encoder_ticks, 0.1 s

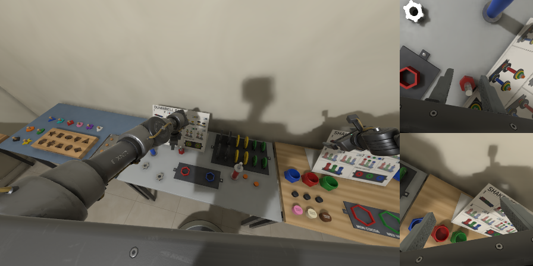R joints -46 108 14 107 -24 -31 -103, 539 -608 390, 65 -29 -71, 31 -74 59, 110. L joints 69 -8 -148 19 -56 32 61, 618 222 127, -5 21 -98, 97 23 0, 44. Torso joints 929. Base. Head 4 51. Camera 127 5 874, 63 4 -77, 7 -100 0
1525,3281,2212,3266,1772,1692,880,110,2831,1962,368,2269,1410,2408,2737,44,929,0,0,2048,2091,2625

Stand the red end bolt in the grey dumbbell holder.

1525,3282,2213,3266,1771,1692,882,110,2831,1952,372,2279,1409,2367,2640,44,929,0,0,2048,2091,2625
